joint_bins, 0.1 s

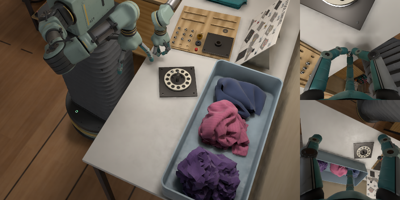R joints 116 38 -86 102 -114 132 110, 444 -182 1116, 0 0 -100, 0 100 0, 142, tips 0 -82 147, 71 41 147, -71 41 147. L joints 92 32 -104 122 -123 93 -31, 397 114 844, 0 0 -100, -6 -100 0, 14, tips 0 14 146, 13 -7 146, -14 -8 146. Torso joints 312. Base. Camera 1000 -848 2110, -32 45 -83, 83 55 -2

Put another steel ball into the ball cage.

128 128 128 128 128 128 128 255 128 128 128 128 128 128 128 128 128 129 118 129 110 133 128 119 1 128 128 128 128 128 128 128 128 128 128 128 128 128
